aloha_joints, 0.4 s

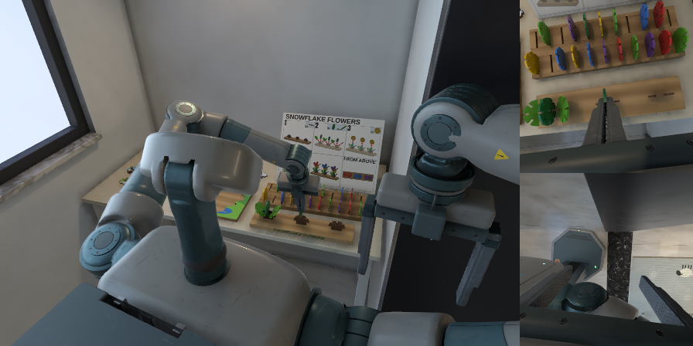R joints 6 122 59 139 -20 96 -109, 185 -278 421, 0 0 -100, 0 -100 0, 128. L joints 106 20 -114 103 -100 69 93, 661 71 101, 33 5 -94, 15 -99 0, 3. Torso joints 607. Base. Camera -216 -247 845, 74 40 -54, 44 -89 -5
[1.841, 0.356, -1.989, 1.790, -1.745, 1.207, 1.624, 0.03, 0.104, 2.138, 1.025, 2.428, -0.357, 1.670, -1.911, 1.00, 0.607, 0.000, 0.000, 0.000]

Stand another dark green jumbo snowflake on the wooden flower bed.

[1.804, 0.352, -2.005, 1.786, -1.788, 1.188, 1.645, 0.00, 0.103, 2.138, 1.024, 2.428, -0.358, 1.670, -1.911, 1.00, 0.607, 0.000, 0.000, 0.000]
